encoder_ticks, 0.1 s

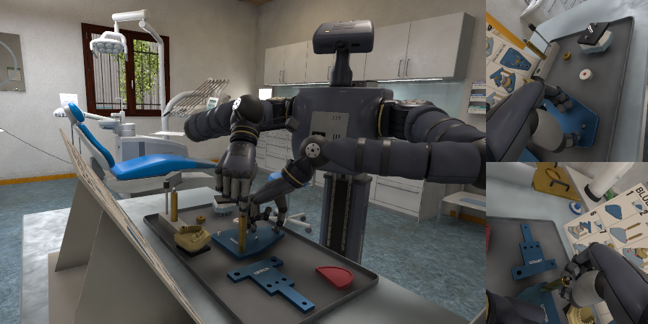R joints 80 19 -74 94 55 -76 45, 576 29 115, 0 0 -100, 89 46 0, 3, tips 11 34 124, 18 59 125, 7 45 69, -10 41 62, -21 41 57. L joints 77 37 -87 114 66 -54 21, 464 10 33, 0 0 -100, -49 87 0, 40, tips 15 -19 125, 23 -75 126, 6 -74 125, -10 -40 66, -22 -39 59. Torso joints 655. Camera 1031 389 330, -76 -61 -20, -63 77 3
2955,2269,1203,3123,2675,1181,2564,3,11,34,124,18,59,125,7,45,69,-10,41,62,-21,41,57,2924,2467,1053,3347,2802,1433,2281,40,15,-19,125,23,-75,126,6,-74,125,-10,-40,66,-22,-39,59,655

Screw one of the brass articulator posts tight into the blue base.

2955,2267,1203,3118,2677,1182,2562,0,18,41,122,17,54,123,7,45,69,-10,41,62,-21,41,56,2912,2471,1045,3343,2791,1443,2278,44,14,-16,125,23,-75,126,7,-75,126,-10,-40,67,-21,-39,59,654
